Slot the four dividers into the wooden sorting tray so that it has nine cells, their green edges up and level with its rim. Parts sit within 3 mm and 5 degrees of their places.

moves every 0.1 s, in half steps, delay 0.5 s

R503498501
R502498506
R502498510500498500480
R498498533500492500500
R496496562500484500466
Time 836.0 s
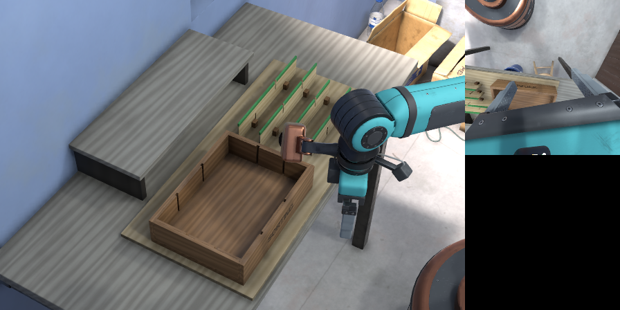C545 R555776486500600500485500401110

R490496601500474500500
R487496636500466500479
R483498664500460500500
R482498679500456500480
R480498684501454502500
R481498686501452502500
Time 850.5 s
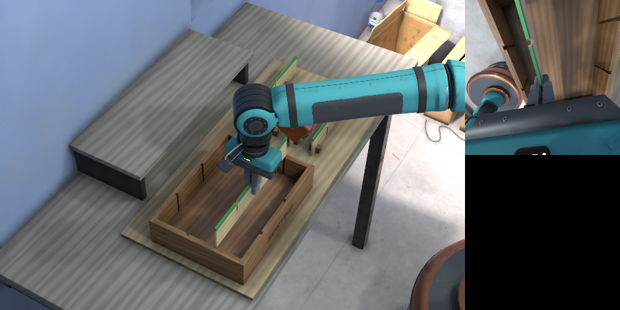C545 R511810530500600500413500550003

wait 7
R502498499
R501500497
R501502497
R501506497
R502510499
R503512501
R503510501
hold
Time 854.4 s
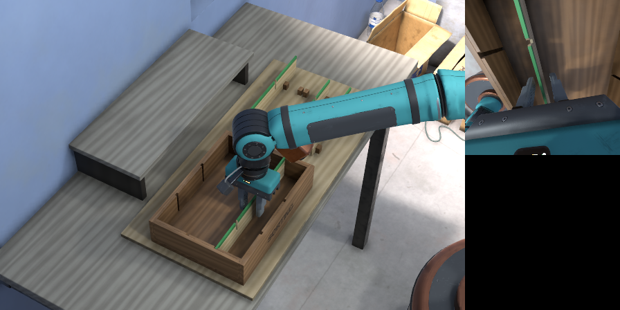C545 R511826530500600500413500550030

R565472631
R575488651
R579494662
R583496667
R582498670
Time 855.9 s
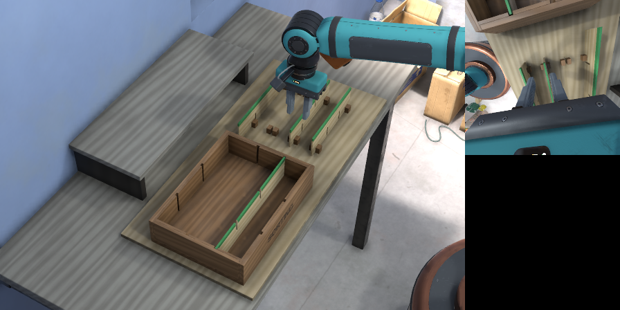C545 R541811595500600499413500550030

hold
hold
hold
R501498497
hold
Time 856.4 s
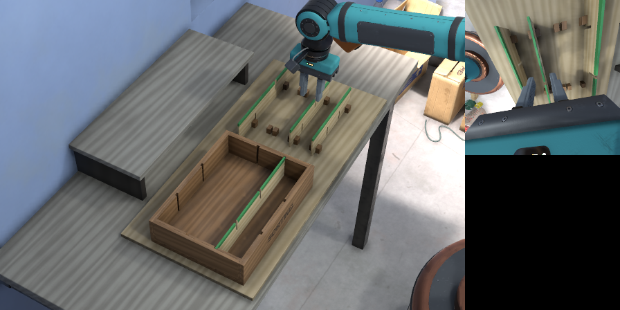C545 R549814612500600499413500550030

hold
hold
hold
R500498496
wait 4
R504502499
R504510499
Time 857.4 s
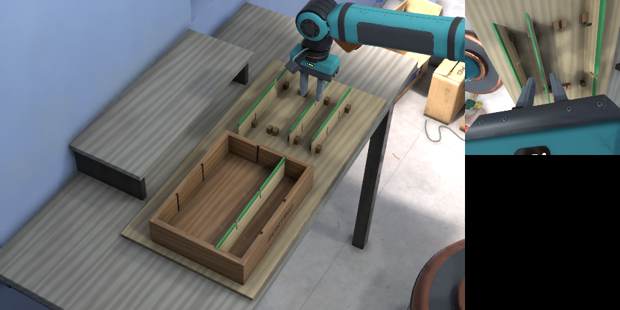C545 R549815612500600500413500550030

R503528497
R501546497
R501562497
R502566499
R502552499
R502534499
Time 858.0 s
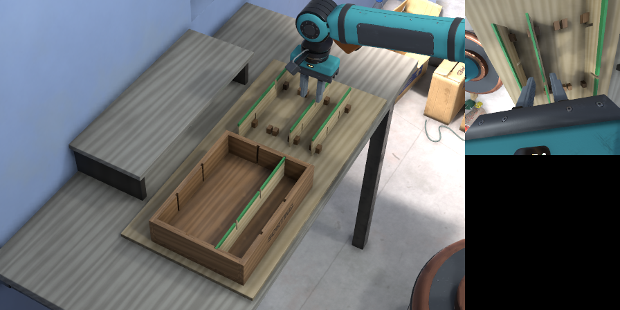C545 R549816612500600500413500550030

R501516497
hold
hold
R502498499500500500470
R502498499
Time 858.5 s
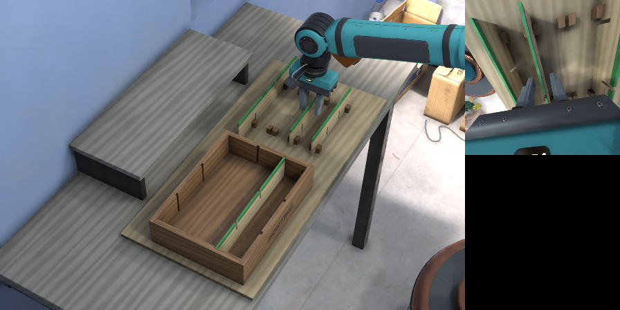C545 R549827612500600500413500550030

hold
hold
hold
hold
R501490497
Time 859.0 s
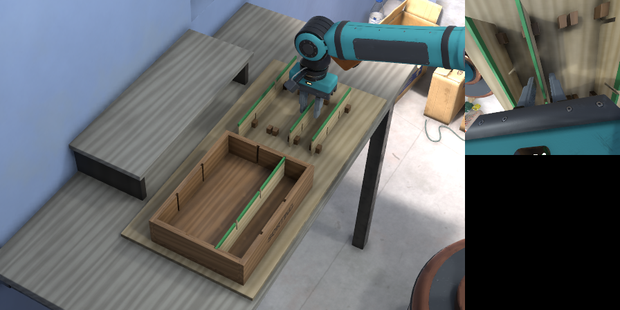C545 R549829612500600500413500550016

R501478497
R501446497
R500414496
R495386487500494500500
R485378472500486500500
R467396442500472500500
R447424414500458500500
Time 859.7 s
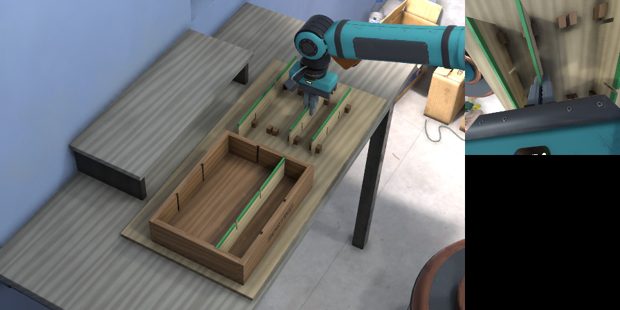C545 R549828612500600500413500550003

R428456382500444500500
R415476361500434500500
R409490351498428501500
R405494346499424503500
R404498344498424501500
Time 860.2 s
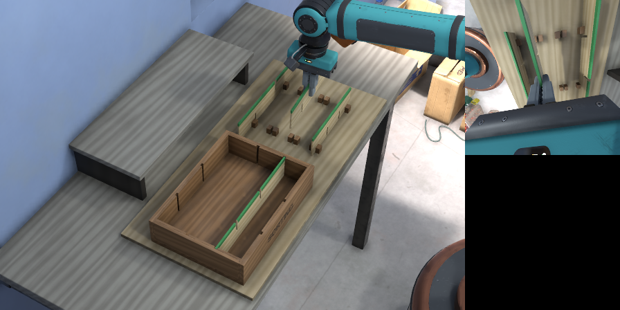C545 R545806605500600500408500540003

R404500344498424501500
R404500344498424501500
R404500344498424501500
R404498344499424503500
R402498345499424503500
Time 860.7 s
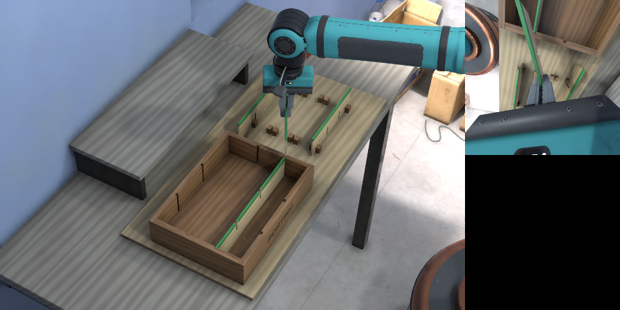C545 R528804578501600501400501493003

R405500346498426501500
R407502352498428501500
R418508369498436501500
R434512393498448501500
R456518427498464501500
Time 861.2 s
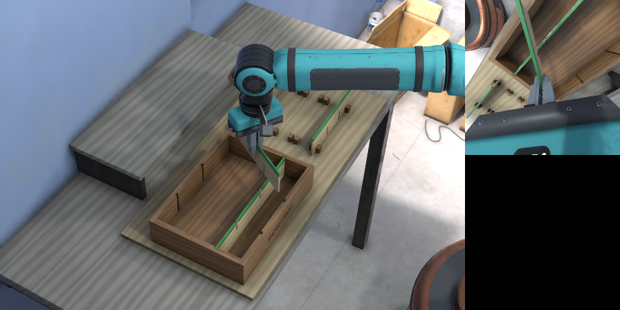C545 R511804550501600501414501449003

R474522456498478501500
R487522479
R495520493
hold
R501508502
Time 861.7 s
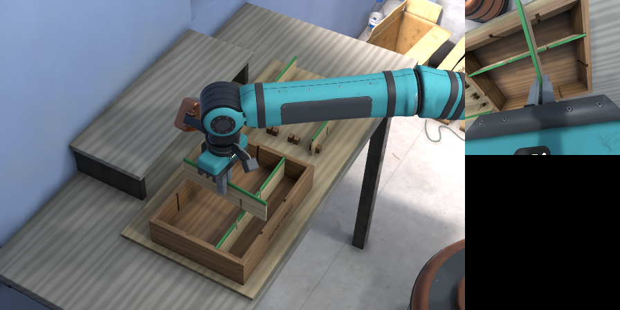C545 R494805522500600501446501416003

hold
R503500501
hold
hold
hold
